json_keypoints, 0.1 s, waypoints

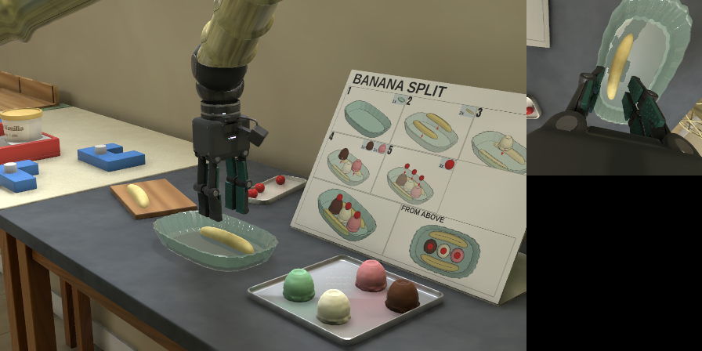R 658 -12 70, 1 0 -100, -99 -11 -1, 42. Base. Camera 60 -1048 467, 53 80 -28, 84 -55 -1
{"arm": {"points": [657.7, -12.4, 190.5, 689.1, -8.4, 70.7, 627.8, -15.5, 70.3]}, "base": [0.0, 0.0, 0.000]}

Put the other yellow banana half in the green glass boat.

{"arm": {"points": [649.0, 97.3, 211.5, 679.9, 96.4, 91.5, 618.1, 97.0, 91.5]}, "base": [0.6, 0.0, 0.000]}
